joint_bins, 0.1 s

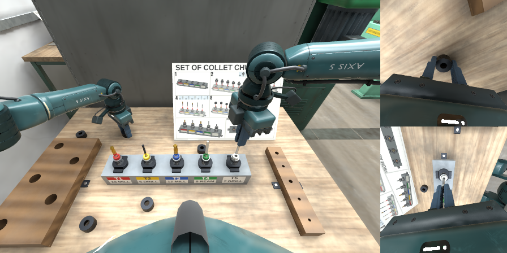R joints 111 39 -108 114 -76 80 -34, 400 -137 179, 0 0 -100, -97 -26 1, 6. L joints 81 32 -98 57 -89 75 -16, 586 273 15, -1 0 -100, 67 75 -1, 35. Torso joints 435. Base. Head 0 44. Camera 112 0 507, 72 0 -69, 0 -100 0

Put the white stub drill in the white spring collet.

128 128 128 128 128 128 128 0 128 128 128 128 128 128 128 57 128 128 128 128 128 128
